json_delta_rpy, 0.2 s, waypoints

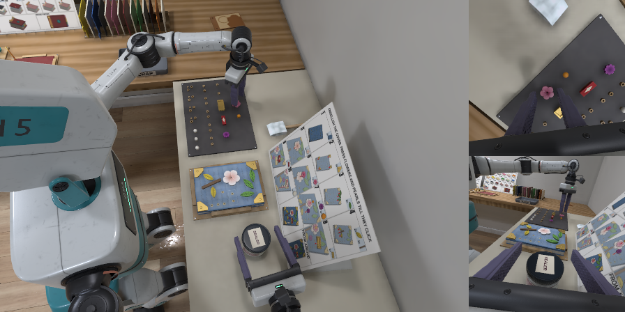R 438 -186 96, 7 95 -31, 100 -8 0, 105. L 578 336 48, -1 -1 -100, -73 -68 1, 43. Base. Camera 284 -343 898, 20 45 -87, 94 -35 3

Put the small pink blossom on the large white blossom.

{"right": {"position": {"x": -0.1, "y": -0.1, "z": 0.1}, "rotation": {"roll": 0.0, "pitch": 0.0, "yaw": 0.2}}, "left": {"position": {"x": 1.1, "y": 2.3, "z": -12.1}, "rotation": {"roll": 0.2, "pitch": -0.4, "yaw": 0.0}}}
